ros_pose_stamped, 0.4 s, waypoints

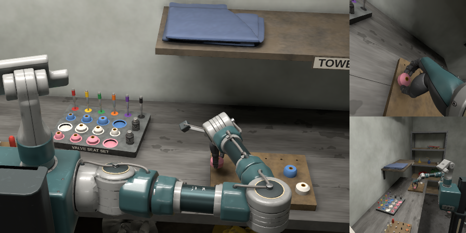R 432 -419 77, 3 -1 -100, 98 -22 3, 34, tips 15 22 124, 24 71 125, 6 71 125, -10 41 57, -21 40 52. Base. Camera -797 -336 1058, 83 3 -56, 5 -100 2
pose: {position: {x: 0.4318, y: -0.4195, z: 0.0771}, orientation: {x: 0.780, y: 0.626, z: 0.008, w: 0.012}}
gripper: {position: 0.0342}
thumb: {thumb_x: 0.0151, thumb_y: 0.0217, thumb_z: 0.1244}
index: {index_x: 0.0241, index_y: 0.0712, index_z: 0.1251}
middle: {middle_x: 0.0065, middle_y: 0.0706, middle_z: 0.1252}
ring: {ring_x: -0.0100, ring_y: 0.0406, ring_z: 0.0574}
little: {little_x: -0.0213, little_y: 0.0397, little_z: 0.0521}
base: {forward: 0.0000, left: 0.0000, turn_left: 0.000}

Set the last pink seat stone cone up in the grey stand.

pose: {position: {x: 0.4351, y: -0.3151, z: 0.0783}, orientation: {x: 0.717, y: 0.697, z: 0.008, w: 0.011}}
gripper: {position: 0.0191}
thumb: {thumb_x: 0.0171, thumb_y: 0.0367, thumb_z: 0.1214}
index: {index_x: 0.0231, index_y: 0.0622, index_z: 0.1241}
middle: {middle_x: 0.0065, middle_y: 0.0646, middle_z: 0.1232}
ring: {ring_x: -0.0100, ring_y: 0.0416, ring_z: 0.0564}
little: {little_x: -0.0211, little_y: 0.0403, little_z: 0.0514}
